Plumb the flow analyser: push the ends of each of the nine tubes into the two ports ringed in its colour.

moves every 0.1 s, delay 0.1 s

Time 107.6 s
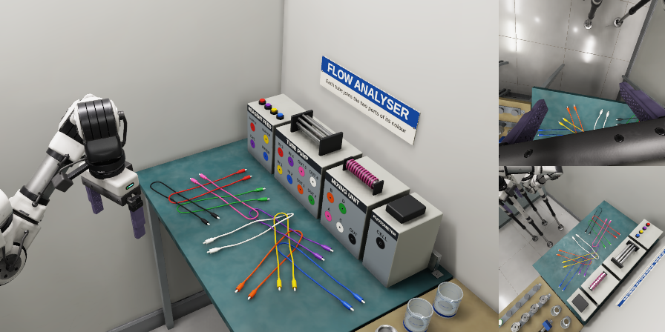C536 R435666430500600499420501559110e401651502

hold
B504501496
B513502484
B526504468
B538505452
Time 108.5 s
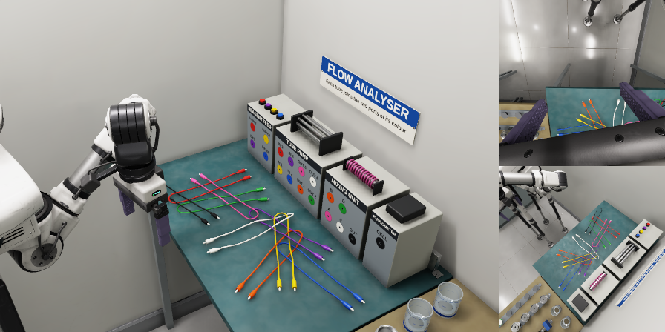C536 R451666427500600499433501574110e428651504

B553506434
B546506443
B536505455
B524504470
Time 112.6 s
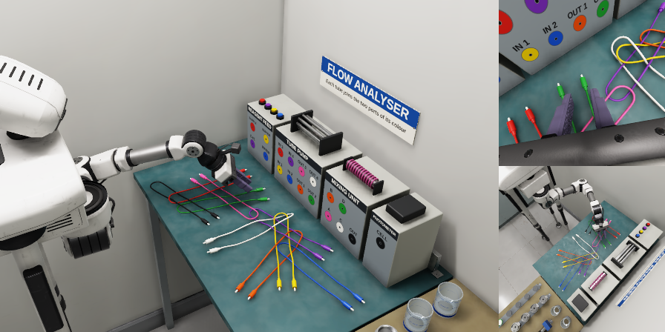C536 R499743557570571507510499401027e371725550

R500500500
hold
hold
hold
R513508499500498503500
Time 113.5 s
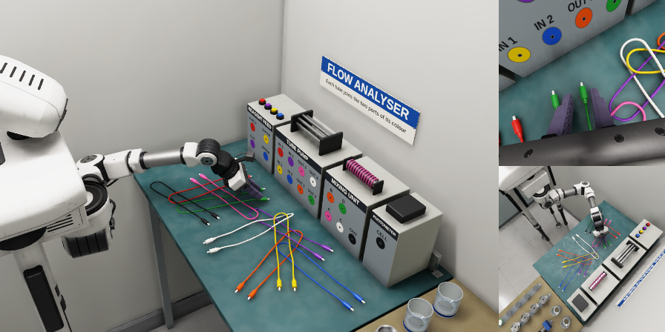C536 R508750557565575511517500401027e380725553

R505512500500499500473
hold
R500502500500500500500
hold
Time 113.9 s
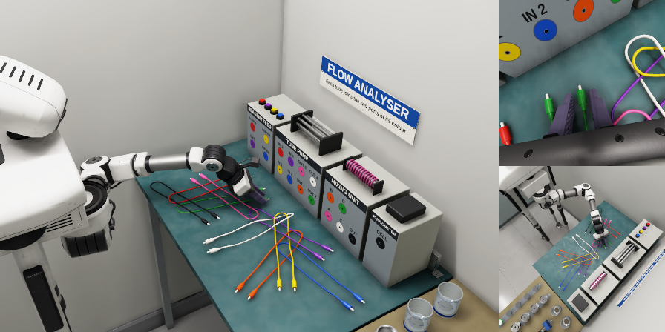C536 R510754557565575512518500402017e383726553

hold
hold
hold
hold
R500485500500499500500
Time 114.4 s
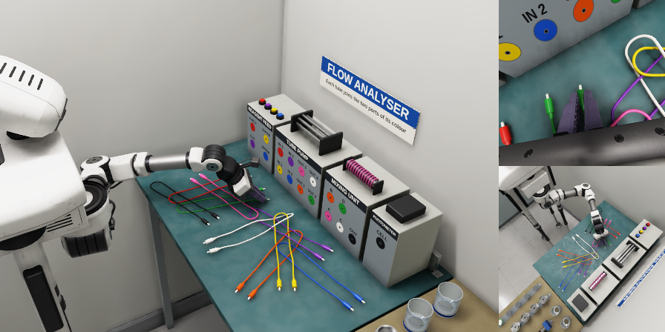C536 R510754557564576512518500402008e383726553

R501470498500497500500
R506459488500494499500
R513459477501491498500
R521471465501488497500
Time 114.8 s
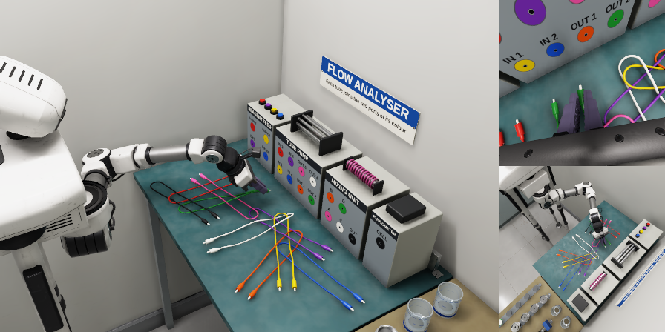C536 R512742554564575516524500403008e386721555

R526488456501486497500
R529503454501486497500
R529511460502486497500
R527518478501489498500
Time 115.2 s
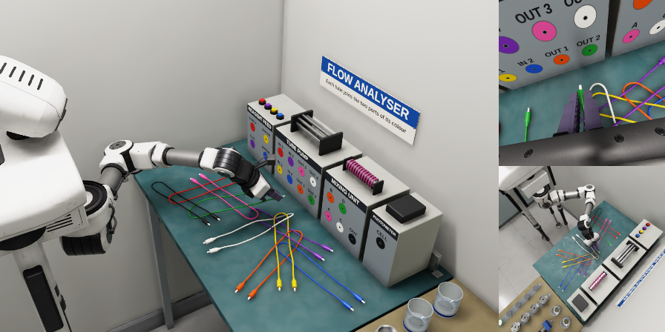C536 R523738536563572529542500409008e403715557

R524523496501493498500
R521517508500497499500
R517507510
R510500506
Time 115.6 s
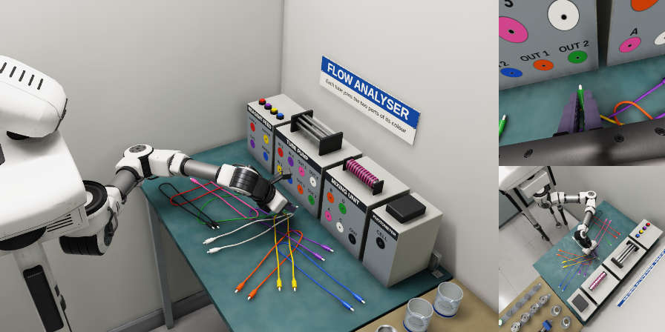C536 R532745535561571535550500413008e416717555

hold
hold
hold
R510494503
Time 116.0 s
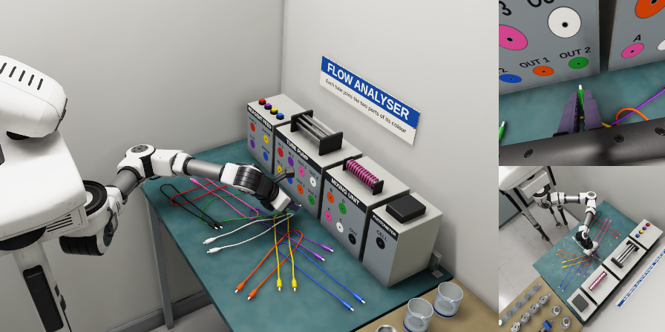C536 R534745536561571535550500413008e418717555

R519490507500501501500
R519492507
R512497505
R508499504
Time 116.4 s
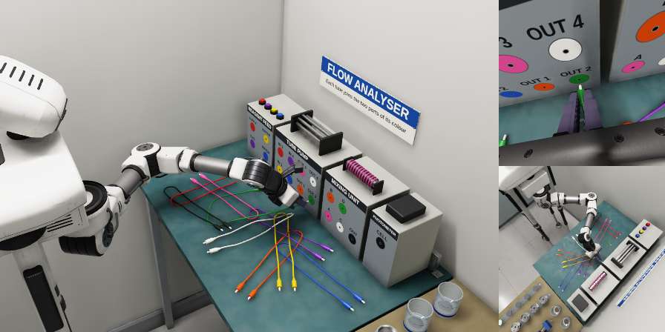C536 R540742538561572535549500413008e422715554

R507499504
R506500504
R505500503500500499500
hold
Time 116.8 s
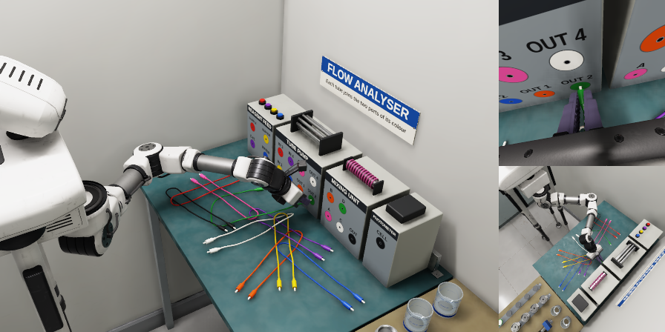C536 R542742539561572534549500413008e424715554

hold
R508500505501500498500
R511500507502500497500
R514501508503500495500
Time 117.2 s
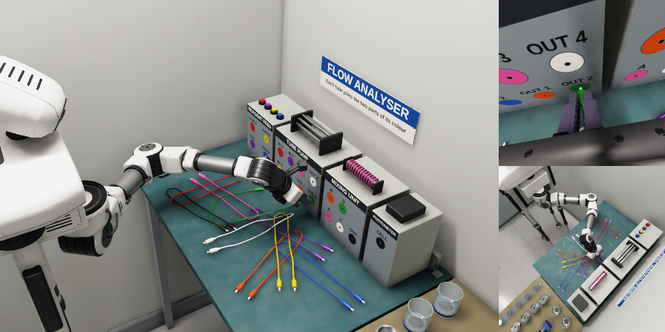C536 R543742540561572534549500413008e425715554

R517501510
R516501510502500495500
hold
R509500506501500497500
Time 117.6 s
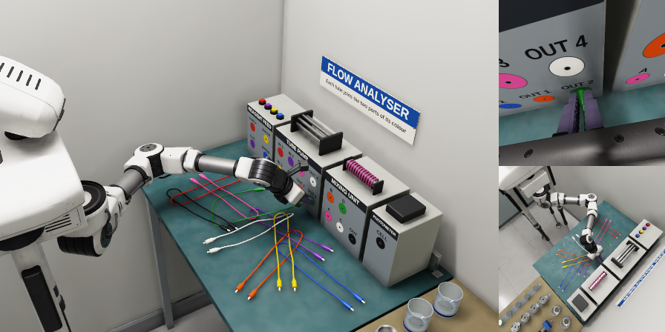C536 R544742540562571535549501413009e425715553

R505500504501500498500
R502500501500500499500
R499500500
R498500499500500500500
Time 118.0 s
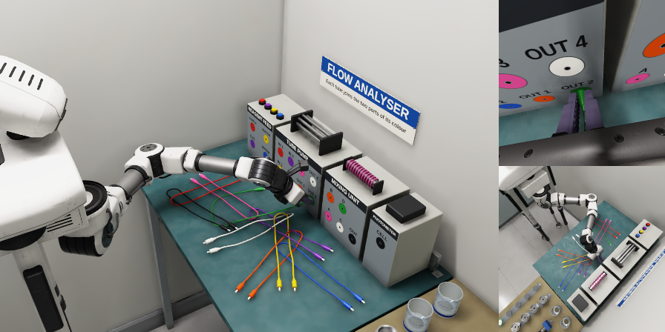C536 R544742540562571535549500413010e425715554

hold
hold
R498500499499500500513
hold
hold
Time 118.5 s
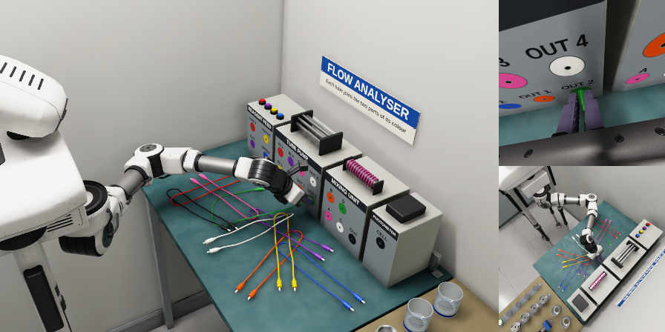C536 R544742540562570535549500413010e425715554

R499499500500499501500
R500500500
hold
hold
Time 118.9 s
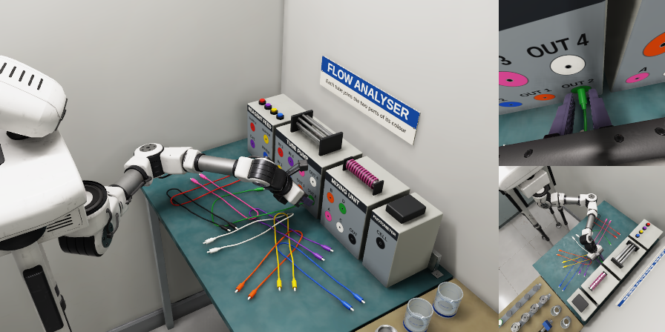C536 R543742540561571535550500413023e425715554

hold
R495495497
R487487493
R475475486
R463468484
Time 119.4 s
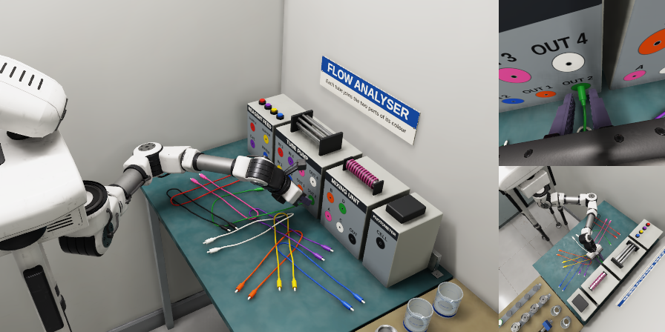C536 R541740539561571535550500413023e424714554

R455471497
R451480516
R453491534
R457500545499499500503
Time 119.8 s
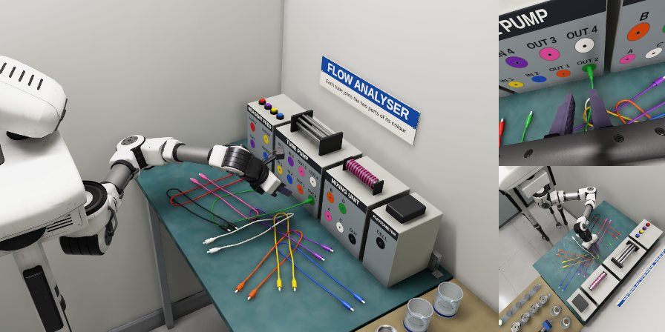C536 R524728537561571535550500413023e410710557

R461504550
R462505551
R461505551
R461504551
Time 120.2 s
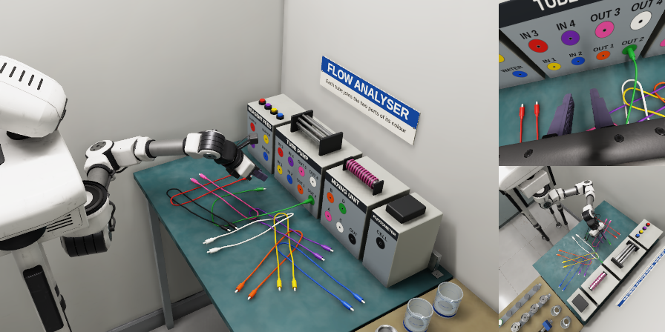C536 R507729557561571535550500413026e387715556

R461504550
R462506549
R465514545
R470523539
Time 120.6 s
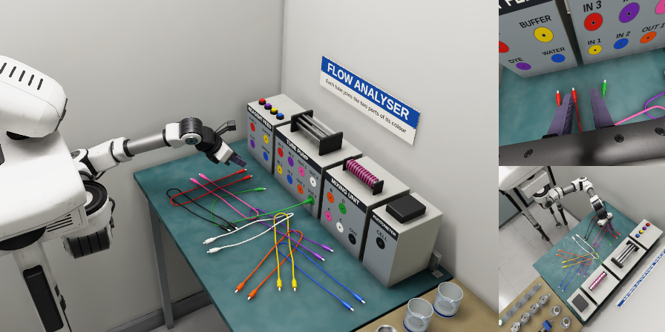C536 R491731578561571535550500414026e370720550

R481529525500499501500
R492528511
R499517502
R500507500
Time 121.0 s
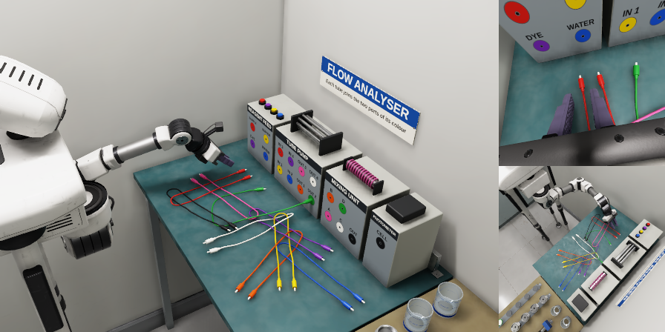C536 R482741589561571536551500414026e363727546

hold
hold
R511508507
R522517514
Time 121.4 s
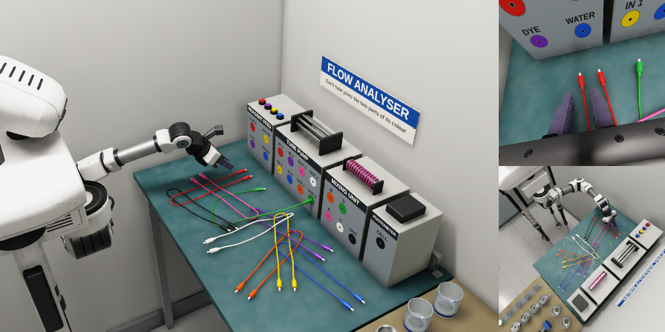C536 R482743589561571536551500414026e363728546

R525522515
R519521511
R511516507
R505512503500500499474
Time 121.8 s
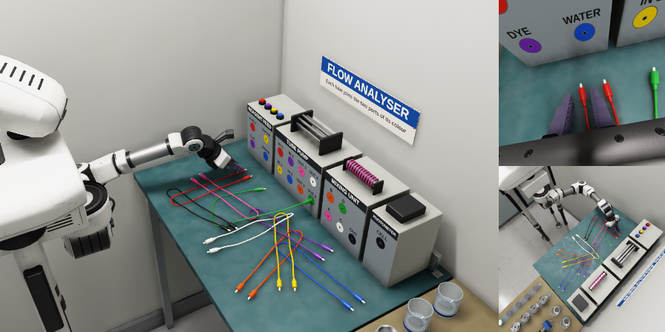C536 R491751594560571536551500414026e371730548

R501507501
hold
hold
hold
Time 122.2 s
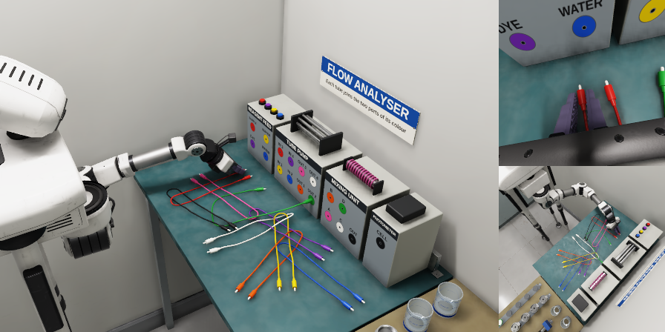C536 R492754595561571536551500414011e372732548

hold
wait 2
R500485500
R499468501
R496452506
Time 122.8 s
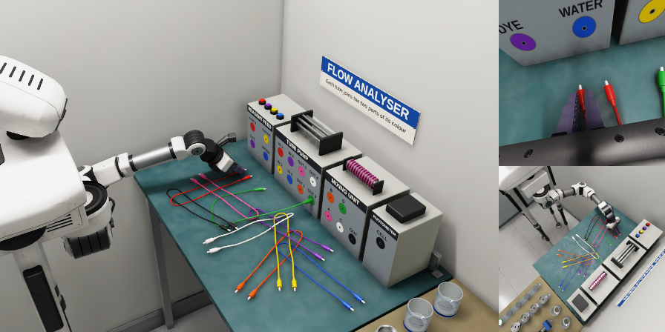C536 R492752595561571536551500414010e372731548

R493446513
R487447524500501500500
R485456532
R493473534500501500500
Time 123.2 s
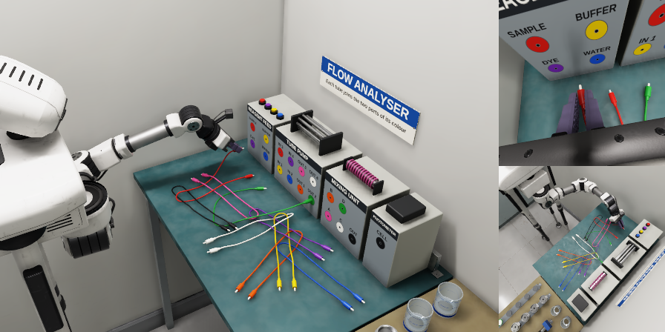C536 R489731600561571536551500414010e372719551

R507489531
R515498523
R516500514501500500500
R510500506
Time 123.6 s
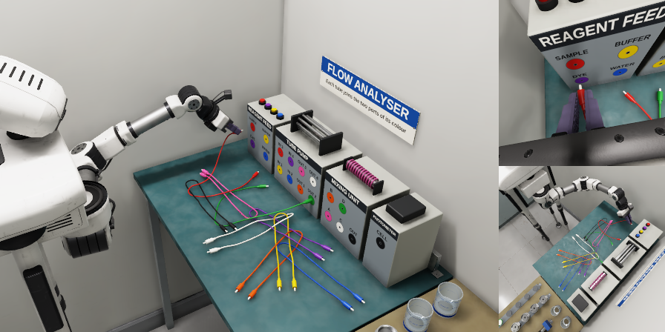C536 R490724613561571535550499413010e378714554

hold
R500500500500500500500
R500500500
hold
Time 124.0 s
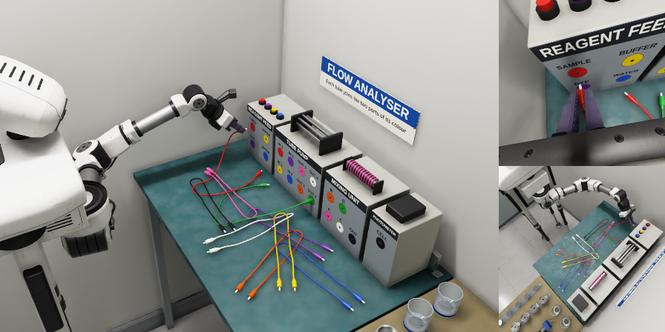C536 R492724614561571535549500413010e381713554

R505500504
R513500508499500501500
R515500509
R512500506
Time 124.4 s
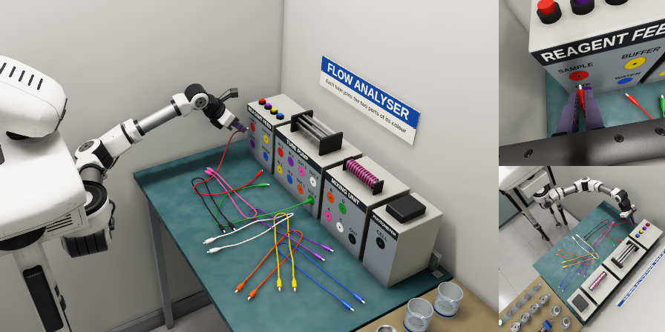C536 R495724616561571534549500413010e384713555

R509500505501500499500
R510500506502500498500
R513500508502500497500
R516500509503500496500
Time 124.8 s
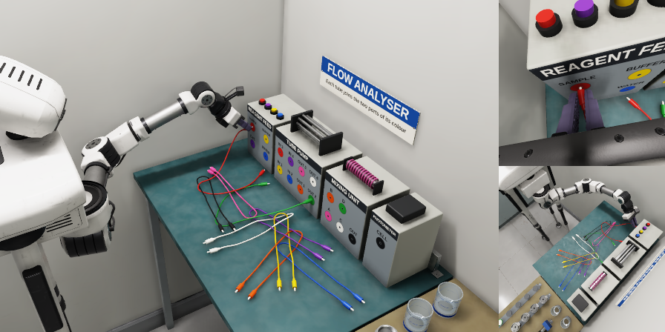C536 R498724618561572534549500413010e388712556

R514500508503500496500
hold
R510500506
R507500504502499497500
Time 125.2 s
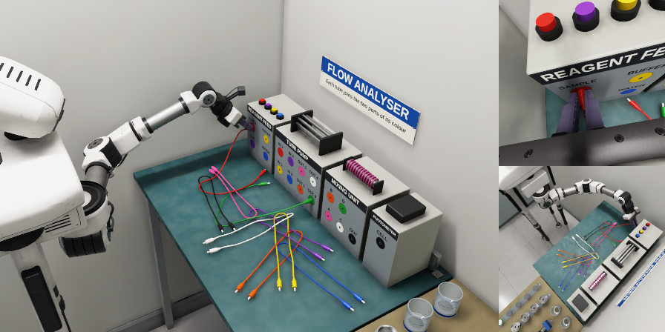C536 R499724619561571534549500413010e389712556

R503500502501500499500
R500500500501500500500
R499500499
hold
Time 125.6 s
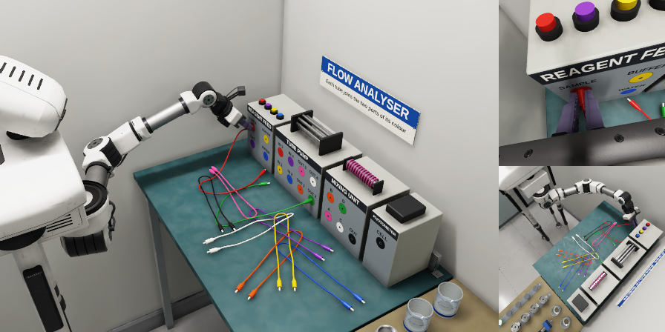C536 R499724619561571535549500413010e389711556

hold
R500500499499500500513
hold
hold
hold
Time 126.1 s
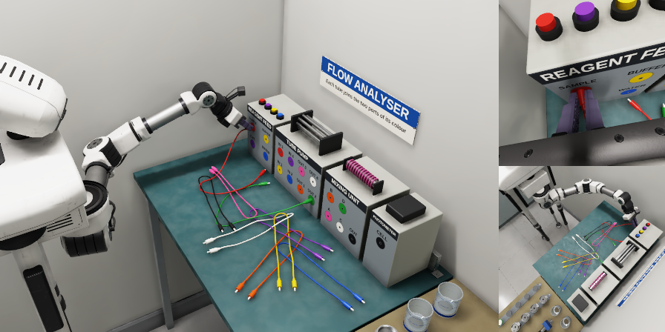C536 R499724619561571535550500413010e388712556

hold
hold
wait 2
R494494497
R486488492500502500500
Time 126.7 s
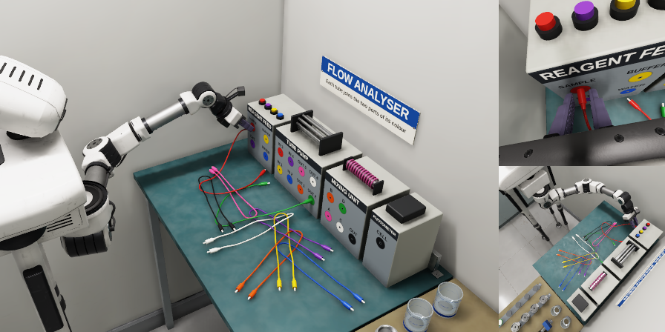C536 R499724618561571535549500413023e388712556

R472480481500509500500
R465478469500516500500
R479485455500520500500
R502496444500521500500
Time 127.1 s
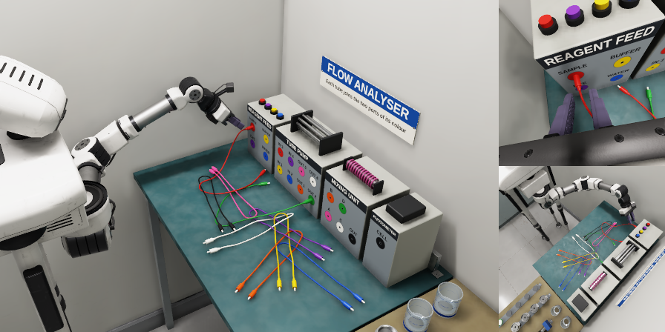C536 R489717611565571528539500408023e378711554

R521505439499520500500
R529508439499518500500
R532509440499516500500
R532510440500516500500
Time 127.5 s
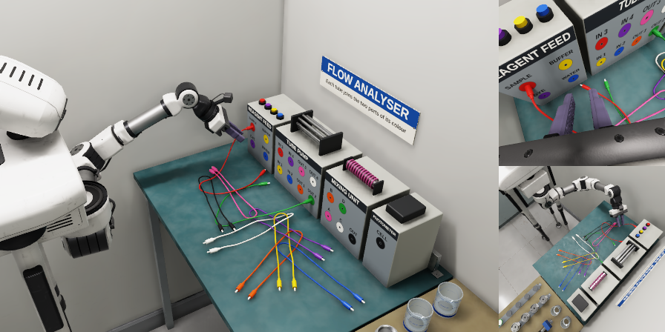C536 R494718587570571509513500401023e377715553

R532510441500516500500
R532509441500516500500
R531509442500516500500
R531509442499516500503
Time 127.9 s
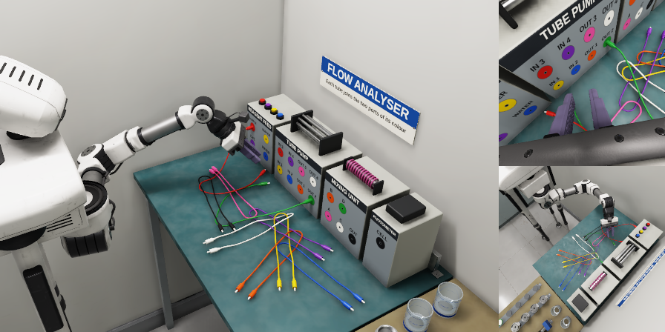C536 R508722563570571494491500400023e385717555

R531509442499516500500
R531509442500516500500
R530509442500516500500
R530509442500516500500
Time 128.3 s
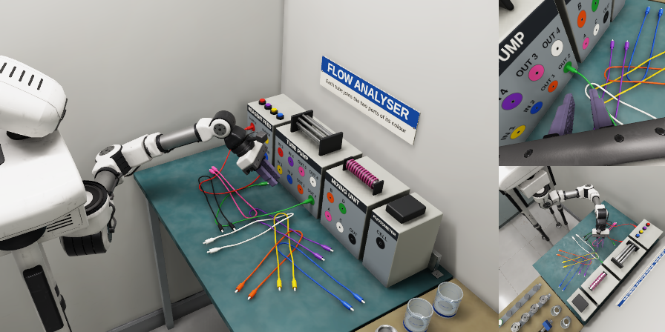C536 R521725539567571478468500405026e398719556

R531509442500516500500
R530511443500516500500e546508493
R527518447499517500500e541513491
R523526455499517499500
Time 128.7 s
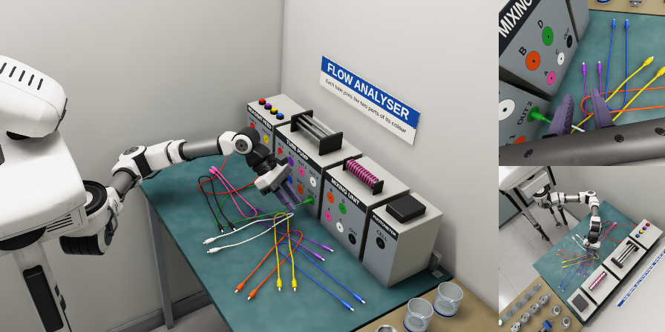C536 R534729515560571463447500415026e416720555

R514530472500515499500
R506529487500511500500
R501518497500506500500
hold
